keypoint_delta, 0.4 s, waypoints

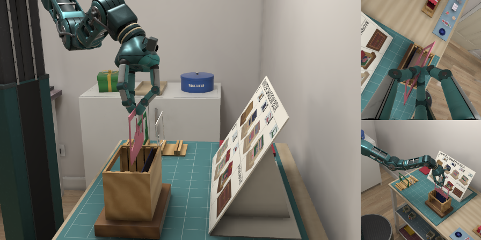R -102 239 875, -4 90 -44, -100 0 9, 0, tips 0 -9 152, 5 3 150, -5 3 151. Camera 503, 0 29 96, 100 1 0

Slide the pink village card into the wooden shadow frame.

R501504501549498493452499503t500535473i464479461m538479457
